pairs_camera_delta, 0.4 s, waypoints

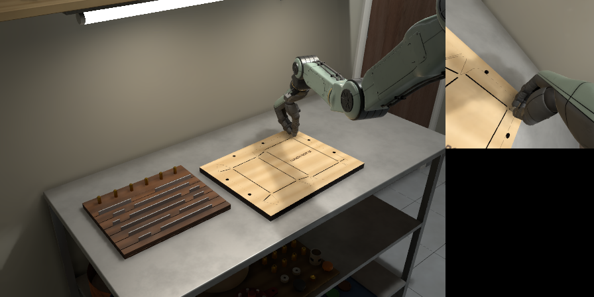R 247 -70 1606, 31 85 43, -58 -18 79, 0, tips 20 47 148, 30 64 150, 8 64 149, -13 52 67. Camera 798, -1 -86 -50

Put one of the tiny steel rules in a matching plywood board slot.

position x=-1 y=+2 z=-1 rotation rx=+3.5 ry=-3.1 rz=+2.9 thumb thumb_x=+1 thumb_y=+9 thumb_z=-3 index index_x=-1 index_y=-4 index_z=-2 middle middle_x=+0 middle_y=-4 middle_z=-2 ring ring_x=+0 ring_y=-1 ring_z=+1
